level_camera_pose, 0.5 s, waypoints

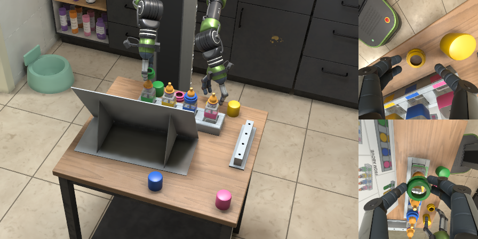R -74 1107 1464, -2 100 3, 8 -3 100, 40, tips 0 -29 145, 12 25 146, -12 30 145. L 194 1242 1500, 0 100 0, 58 0 -81, 65, tips 0 42 146, 12 -40 147, -12 -40 146. Base. Camera 1299, 3 68 74, 100 -4 0
R482777616498600503508497600040t500500500i500500500m500500500 L549811625500600500558500419065t500500500i500500500m500500500 B500500500

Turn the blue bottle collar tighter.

R482778616498600503503497600024t500523493i500488497m500476492 L548811625m500499500
